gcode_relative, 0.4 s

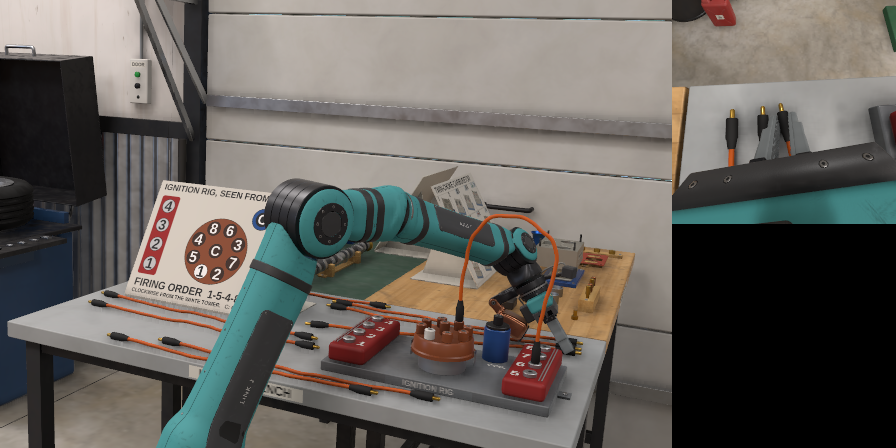R 800 -453 19, 0 -59 -81, -97 -19 14, 14. Base. Camera -795 -722 539, 87 45 -18, 46 -88 5

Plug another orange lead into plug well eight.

G91 G1 X-20.6 Y17.0 Z56.3 A5.3 B0.0 C-5.7 S0.4
